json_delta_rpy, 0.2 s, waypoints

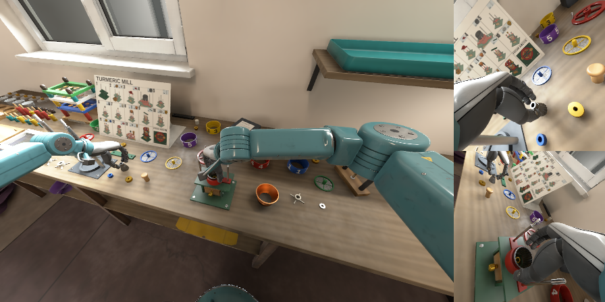R 486 43 106, -1 -1 -100, 87 49 -2, 61, tips 15 9 124, 24 85 125, 6 84 125. L 579 446 41, 0 0 -100, -96 27 0, 20, tips 16 -29 124, 24 -65 125, 7 -65 125. Base. Head 0 45. Camera 165 0 525, 71 0 -71, 0 -100 0

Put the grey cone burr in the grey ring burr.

{"right": {"grip": 0.63, "thumb": {"thumb_x": 0.1, "thumb_y": 0.0, "thumb_z": 0.0}, "index": {"index_x": 0.0, "index_y": 0.2, "index_z": 0.0}, "middle": {"middle_x": -0.1, "middle_y": -0.1, "middle_z": 0.0}}, "left": {"position": {"x": 0.0, "y": 0.1, "z": 0.1}, "grip": 0.14, "thumb": {"thumb_x": -0.1, "thumb_y": -3.2, "thumb_z": 0.0}, "index": {"index_x": 0.0, "index_y": 4.1, "index_z": 0.0}, "middle": {"middle_x": 0.0, "middle_y": 4.1, "middle_z": 0.0}}, "base": {"forward": -0.1, "left": -0.1, "turn_left": 0.0}}
